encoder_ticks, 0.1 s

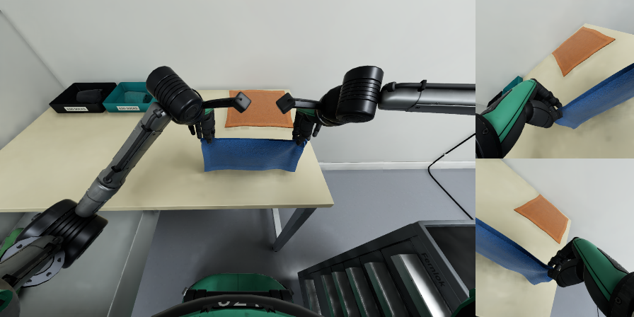R joints 118 60 -114 128 56 -67 78, 477 -167 964, 3 0 -100, 100 -1 3, 1, tips 14 35 124, 22 52 126, 3 50 125, -12 47 122, -28 49 109. L joints 44 23 -38 123 17 -106 45, 482 80 966, 4 0 -100, -100 0 -4, 1, tips 16 -35 125, 22 -53 126, 3 -50 127, -12 -47 122, -28 -49 110. Torso joints 249. Base. Head 0 44. Camera 132 0 1296, 63 0 -78, 0 -100 0
3388,2732,747,3506,2686,1291,2931,1,14,35,124,22,52,126,3,50,125,-12,47,122,-28,49,109,2544,2311,1619,3449,2242,846,2565,1,16,-35,125,22,-53,126,3,-50,127,-12,-47,122,-28,-49,110,249,0,0,2048,2049,2548

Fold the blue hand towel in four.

3370,2704,730,3456,2688,1322,2922,0,21,78,101,18,25,112,5,37,118,-12,47,122,-28,49,109,2541,2306,1617,3398,2244,883,2553,0,21,-79,101,18,-26,113,6,-35,118,-12,-47,121,-28,-49,110,249,0,0,2048,2048,2548
